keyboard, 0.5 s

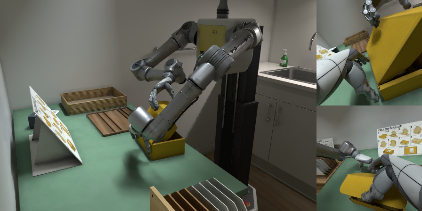R 35 390 1144, 28 71 -65, -93 4 -35, 76, tips 11 5 134, 25 96 135, 7 97 135, -11 98 131. L -63 531 1041, 17 95 25, 42 16 -89, 104, tips 9 10 133, 25 -112 135, 7 -112 135, -12 -113 131. Base. Camera 1396, 0 33 95, 100 0 0

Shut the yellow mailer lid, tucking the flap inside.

R> d16 f33 w7 k5 j12 x1 L> d1 w1
